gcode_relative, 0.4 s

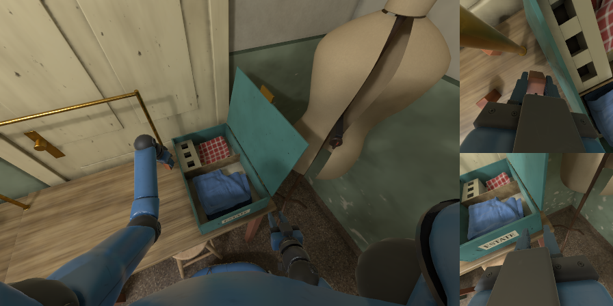R 304 -198 155, 86 0 -51, 0 -100 0, 30. L 639 251 87, 26 -10 -96, -38 -93 0, 35. Base. Head -6 53. Camera 104 -7 829, 60 -6 -79, -10 -100 0

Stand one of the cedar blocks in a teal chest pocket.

T2 G91 G1 X-1.9 Y-5.9 Z48.7 A0.0 B-0.3 C6.8 S25.1
